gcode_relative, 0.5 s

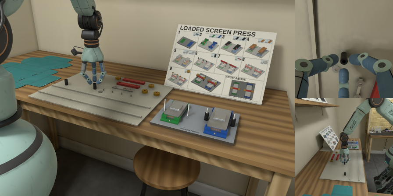R 496 110 49, 0 0 -100, 91 -42 0, 21, tips 0 -19 146, 16 10 147, -16 9 146. Base. Camera -289 -496 424, 83 37 -42, 42 -91 3

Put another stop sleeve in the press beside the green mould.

G91 G1 X0.0 Y0.8 Z-10.6 A0.0 B0.0 C0.0 S20.4
M100 (thumb) 0.0 2.0 0.0
M100 (index) -2.6 -1.1 0.0
M100 (middle) 2.1 -1.0 0.0
